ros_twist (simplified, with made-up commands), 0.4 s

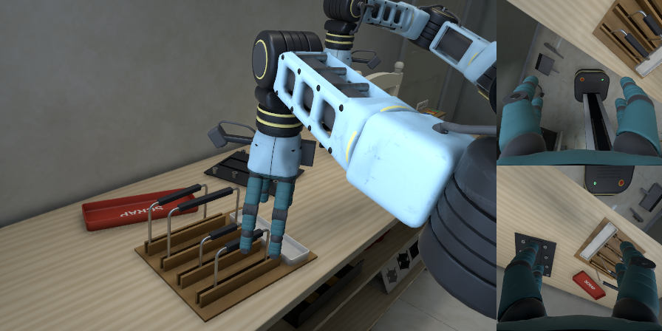R 409 -271 320, 0 0 -100, 0 100 0, 112, tips 19 -66 131, 19 66 131, -19 66 131, -19 -66 131. L 472 158 274, 0 0 -100, 0 -100 0, 112, tips 19 66 131, 19 -66 131, -19 -66 131, -19 66 131. Base. Camera 421 654 585, 16 -89 -42, -98 -21 8

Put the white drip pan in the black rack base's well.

right_twist: {linear: {x: 0.001, y: -0.001, z: 0.000}, angular: {x: 0.00, y: 0.00, z: 0.00}}
right_gripper: {position: 0.112}
right_thumb: {thumb_x: 0.000, thumb_y: 0.000, thumb_z: 0.000}
right_index: {index_x: 0.000, index_y: 0.000, index_z: 0.000}
right_middle: {middle_x: 0.000, middle_y: 0.000, middle_z: 0.000}
right_ring: {ring_x: 0.000, ring_y: 0.000, ring_z: 0.000}
left_twist: {linear: {x: 0.001, y: -0.001, z: 0.000}, angular: {x: 0.00, y: 0.00, z: 0.00}}
left_gripper: {position: 0.112}
left_thumb: {thumb_x: 0.000, thumb_y: 0.000, thumb_z: 0.000}
left_index: {index_x: 0.000, index_y: 0.000, index_z: 0.000}
left_middle: {middle_x: 0.000, middle_y: 0.000, middle_z: 0.000}
left_ring: {ring_x: 0.000, ring_y: 0.000, ring_z: 0.000}
cmd_vel: {linear: {x: 0.026, y: -0.147}, angular: {z: 0.597}}
